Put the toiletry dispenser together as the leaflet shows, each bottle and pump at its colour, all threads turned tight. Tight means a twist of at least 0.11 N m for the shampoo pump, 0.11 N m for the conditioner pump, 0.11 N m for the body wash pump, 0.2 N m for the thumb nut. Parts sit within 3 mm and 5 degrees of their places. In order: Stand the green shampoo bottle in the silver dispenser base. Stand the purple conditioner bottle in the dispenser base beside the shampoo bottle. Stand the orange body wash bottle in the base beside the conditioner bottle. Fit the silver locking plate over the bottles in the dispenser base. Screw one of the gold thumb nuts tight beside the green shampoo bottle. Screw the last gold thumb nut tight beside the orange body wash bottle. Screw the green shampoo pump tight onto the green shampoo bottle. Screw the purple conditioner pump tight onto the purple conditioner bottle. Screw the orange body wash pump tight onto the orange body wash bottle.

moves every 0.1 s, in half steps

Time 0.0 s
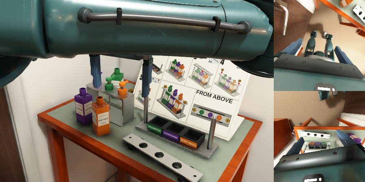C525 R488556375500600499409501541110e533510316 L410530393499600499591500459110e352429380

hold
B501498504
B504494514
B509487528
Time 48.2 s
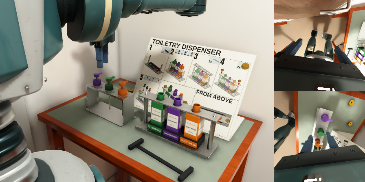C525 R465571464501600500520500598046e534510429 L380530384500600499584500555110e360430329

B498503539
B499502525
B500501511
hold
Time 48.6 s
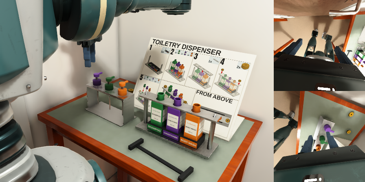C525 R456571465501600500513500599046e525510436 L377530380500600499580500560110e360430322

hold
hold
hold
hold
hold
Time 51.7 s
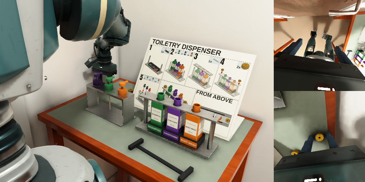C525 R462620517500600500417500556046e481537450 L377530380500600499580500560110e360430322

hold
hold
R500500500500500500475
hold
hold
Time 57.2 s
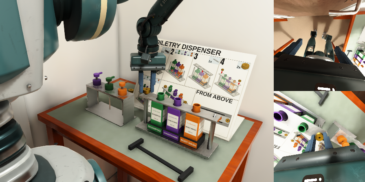C525 R507587441501600499400501490026e539475405 L377530380500600499580500560110e360430322

hold
hold
R500500500500546500500
R500500500500590500500
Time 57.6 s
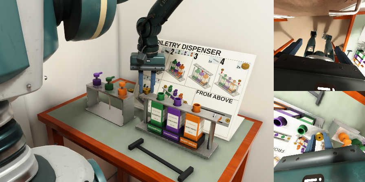C525 R507587441501600499401501513026e539475405 L377530380500600499580500560110e360430322

R500500500500606500500
R500500500500610500500e504508495
R499500502498610499500
R499500502500610500500
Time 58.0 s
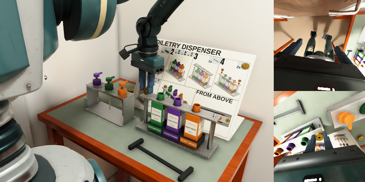C525 R507587442501600499442501581026e540476405 L377530380500600499580500560110e360430322

R499500502500610500500
R500500500500610500500e505508494
R500500500500610500500
R500500500500608500500
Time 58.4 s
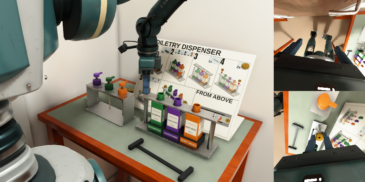C525 R507587442501600499520500598026e541477404 L377530380500600499580500560110e360430322

R502500501500610500500
R502500501500610500500
R502500501500610500500e505508494
R502500501500608500500
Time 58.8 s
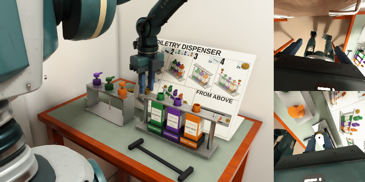C525 R507587442501600500585499553026e541478403 L377530380500600499580500560110e360430322

R502500501500610500500
R502500501500610500500
R502500501500610500500e503508495
R502500501500610500500
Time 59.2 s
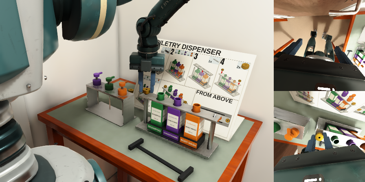C525 R507587442501600499596499473026e542479402 L377531380500600499580500560110e360430322

R502500501500610500500
R500500500500610500500
R500500500500610500500e505508494
R500500500500610500500
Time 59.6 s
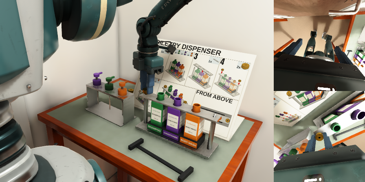C525 R507587442501600499546499411026e542480401 L377530380500600499580500560110e360430322

R500500500500608500500
R500500500500608500500
R500500500500610500500e506508492
R500500500500602500500
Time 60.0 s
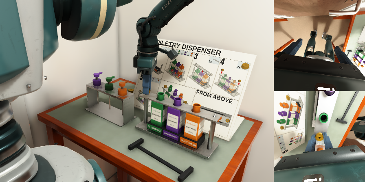C525 R507587442501600499467500406026e543481400 L377530380500600499580500560110e360430322

R500500500500564500500
R500500500500524500500
hold
hold
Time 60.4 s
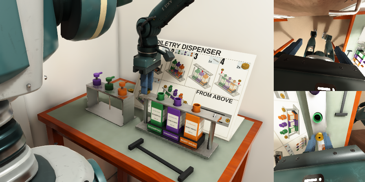C525 R507587442501600499450500414026e543482400 L377530380500600499580500560110e360430322

R500500500500488500510
R500500500500472500509
R500500500500442500500
R500500500500414500500
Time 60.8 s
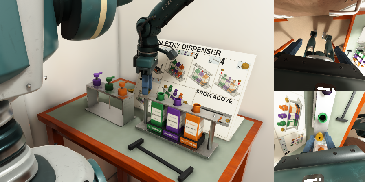C525 R507587442501600499479500402035e543481400 L377530380500600499580500560110e360430322

R500500500500400500500e499498502
R499500502500396500500
R499500502500394500500
R500500500500396500500
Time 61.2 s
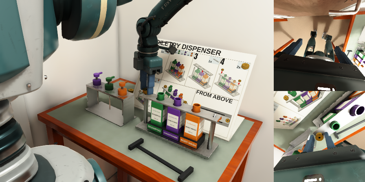C525 R507587442501600499554499416035e542480401 L377530380500600499580500560110e360430323

R500500500500396500500e496498503
R500500500500396500500
R499500502500396500500
R500500500500396500500
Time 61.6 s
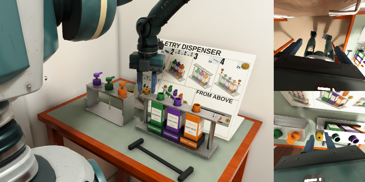C525 R507587442501600499598499478035e542479402 L377530380500600499580500560110e360430322

R498500499500396500500e499498502
R498500499500396500500
R500500500500396500500
R500500500500396500500
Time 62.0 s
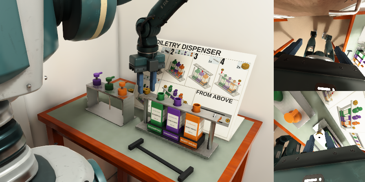C525 R507587442501600499585499553035e541478403 L377530380500600499580500560110e360430322

R500500500500396500500e499498502
R498500499500396500500
R498500499499396502500
R500500500500396500500
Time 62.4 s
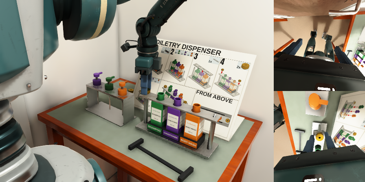C525 R507587442501600499523501597035e540477404 L377530380500600499580500560110e360430323

R500500500500396500500e501498498
R501500498500396500500
R501500498500396500500
R501500498500396500500
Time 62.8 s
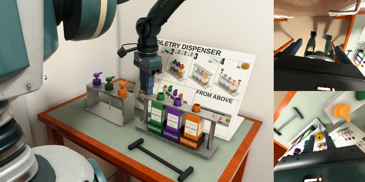C525 R507587441501600499447501585035e540476404 L377530380500600499580500560110e360430322

R500500500500396500500
R500500500500398500500
R500500500500398500500e500500500
R501500498500400500485
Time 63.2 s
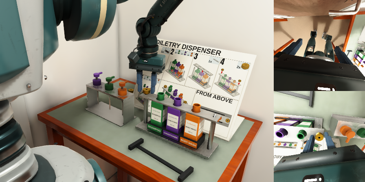C525 R507587442501600500403501524035e539475405 L377530380500600499580500560110e360430322

R501500498500428500500
R500500500500460500500
R500500500500486500500
R500500500500510500500
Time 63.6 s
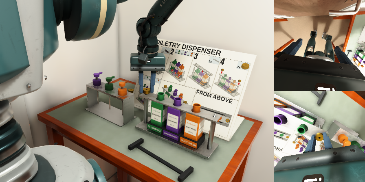C525 R507587441501600500400501499025e539475405 L377530380500600499580500560110e360430322

R499500502500550500494
R499500502500588500500
R499500502500604500500e504508495
R499500502500608500500
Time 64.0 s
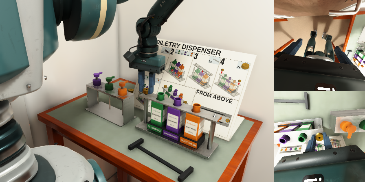C525 R507587441501600499419501559025e539476405 L377530380500600499580500560110e360430322

R499500502500608500500
R501500503500608500500
R501500503500608500500e505508494
R502500501500608500500
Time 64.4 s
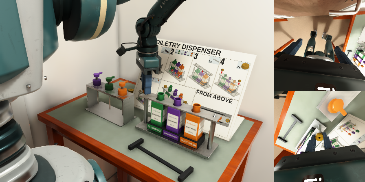C525 R507587442501600499487501599025e540477404 L377530380500600499580500560110e360430322

R502500501500608500500
R502500501500608500500
R502500501500608500500e504506495
R502500501500608500500
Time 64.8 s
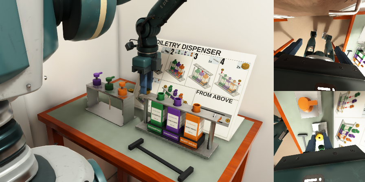C525 R507587442501600499563500578025e541478404 L377530380500600499580500560110e360430322

R502500501500608500500
R503500499500608500500
R503500499500608500500e503508495
R503500499500608500500
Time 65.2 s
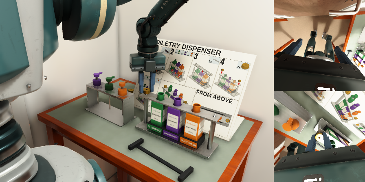C525 R507587442501600500600499509025e541479403 L377531380500600499580500560110e360430322

R501500498500608500500
R501500498500608500500e504508495
R501500498500608500500
R501500498499608502500
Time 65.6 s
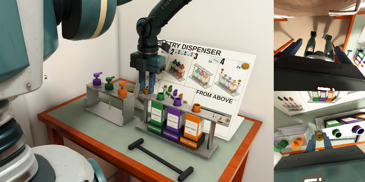C525 R507587442501600500575499434025e542480402 L377530380500600499580500560110e360430323

R501500498499608502500
R501500498500608500500e504508493
R501500498500608500500
R498500499500608500500
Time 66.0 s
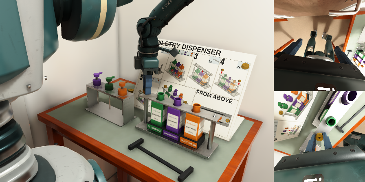C525 R507587442501600500504500400025e543481401 L377530380500600499580500560110e360430322

R498500499500608500500
R498500499499600502500
R500500500499562502500e502508496
R500500500500522500500
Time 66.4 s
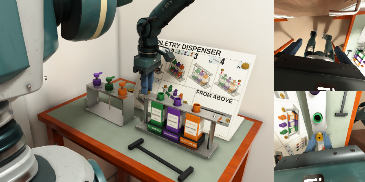C525 R507587441501600499449500414025e543482400 L377530380500600499580500560110e360430322

R500500500500504500500
hold
R500500500500498500511
R500500500500488500500
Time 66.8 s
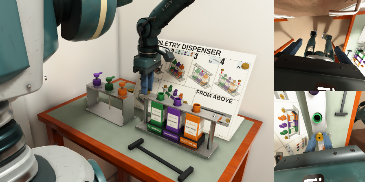C525 R507587441501600499449500414030e543482400 L377530380500600499580500560110e360430322

R499500502500474500500
R499500502500442500500
R500500500500412500500
R500500500500398500500e499498502
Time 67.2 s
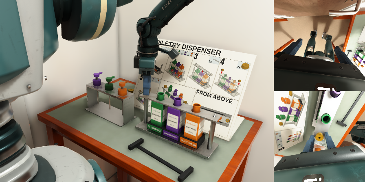C525 R507587442501600499497499400036e543481401 L377530380500600499580500560110e360430322

R500500500500396500500
R499502502500396500500
R499502502500396500500
R499500502500396500500
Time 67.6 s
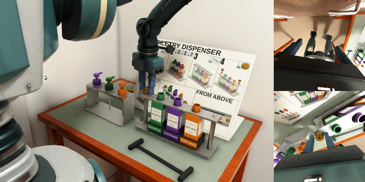C525 R507588442501600499568499427036e542480402 L377530380500600499580500560110e360430322

R500500500500396500500e500498500
R500500500500396500500
R500500500500396500500
R500500500500396500500
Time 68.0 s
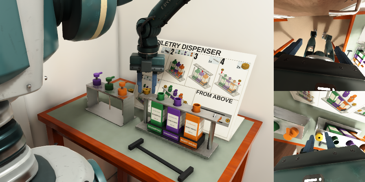C525 R507588442501600499600499496036e542479403 L377530380500600499580500560110e360430322

R497500501500396500500
R498500499500396500500e500498500
R500500500500396500500
R500498500500396500500
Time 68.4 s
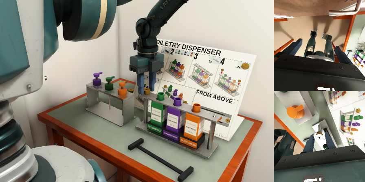C525 R507588442501600499574500567036e541479404 L377530380500600499580500560110e360430322

R500500500500396500500
R499500497499396502500
R499500497499398502500e500498500
R500500500500398500500
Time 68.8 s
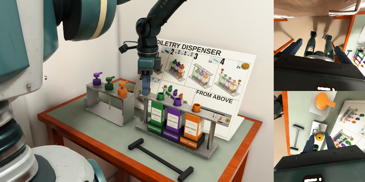C525 R507587442501600499506501600036e540477404 L377530380500600499580500560110e360430322

R500500500500396500500
R501500498500396500500
R501500498502396501500
R500500500500396500500e501498498
